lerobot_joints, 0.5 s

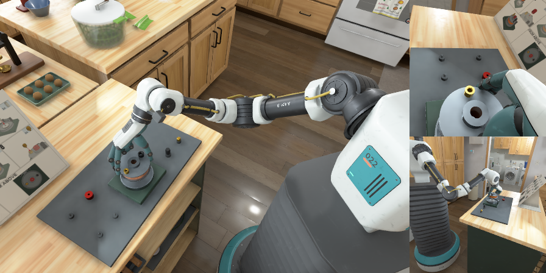R joints 24 38 99 59 -82 8, 527 -337 102, -5 35 -94, 99 16 0, 84, tips 15 -2 125, 24 101 126, 6 94 125, -10 42 56, -22 41 51. Torso joints 365. Camera 505 149 798, -24 -59 -77, -95 31 6
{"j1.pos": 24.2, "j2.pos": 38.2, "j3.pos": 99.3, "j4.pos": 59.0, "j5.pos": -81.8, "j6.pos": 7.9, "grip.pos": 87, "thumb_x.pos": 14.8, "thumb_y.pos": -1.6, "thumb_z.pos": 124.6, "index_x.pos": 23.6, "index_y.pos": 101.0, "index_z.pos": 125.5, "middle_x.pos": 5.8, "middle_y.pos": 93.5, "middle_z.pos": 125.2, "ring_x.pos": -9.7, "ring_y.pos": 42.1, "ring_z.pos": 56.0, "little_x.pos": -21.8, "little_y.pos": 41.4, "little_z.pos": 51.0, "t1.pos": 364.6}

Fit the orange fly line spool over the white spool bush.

{"j1.pos": 23.2, "j2.pos": 37.5, "j3.pos": 98.4, "j4.pos": 58.4, "j5.pos": -80.5, "j6.pos": 6.6, "grip.pos": 72, "thumb_x.pos": 15.3, "thumb_y.pos": 18.6, "thumb_z.pos": 125.5, "index_x.pos": 22.8, "index_y.pos": 92.0, "index_z.pos": 127.5, "middle_x.pos": 6.0, "middle_y.pos": 80.9, "middle_z.pos": 124.3, "ring_x.pos": -9.8, "ring_y.pos": 41.6, "ring_z.pos": 56.2, "little_x.pos": -21.3, "little_y.pos": 41.0, "little_z.pos": 51.8, "t1.pos": 364.7}
